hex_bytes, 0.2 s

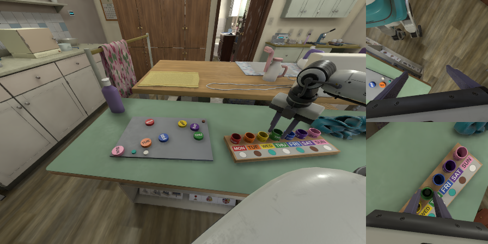R 405 370 372, 16 98 12, 61 0 -79, 39. L -392 180 39, 0 100 0, -85 0 -52, 128. Head -32 40. Camera 1363, 0 64 77, 100 0 0

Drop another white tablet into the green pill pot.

7ED808839800800800B78800800800800800800000800800
